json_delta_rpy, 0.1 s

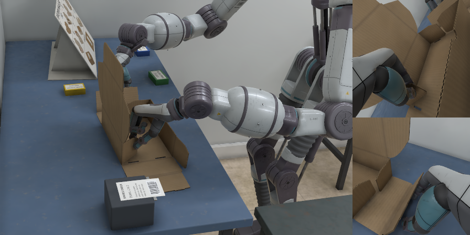R 689 -72 26, -12 40 -91, 98 21 -4, 30, tips 21 23 153, 22 93 155, 8 54 93. L 701 261 51, 42 4 -91, -66 70 -28, 0, tips 20 -51 152, 25 -67 155, 9 -56 78. Base. Camera 1015 1541 877, -28 -83 -49, -95 29 6

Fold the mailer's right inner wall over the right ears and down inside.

{"right": {"position": {"x": -0.2, "y": 2.7, "z": 2.8}, "rotation": {"roll": 0.2, "pitch": -1.9, "yaw": -1.0}}, "left": {"position": {"x": 0.3, "y": 0.3, "z": 0.9}}}
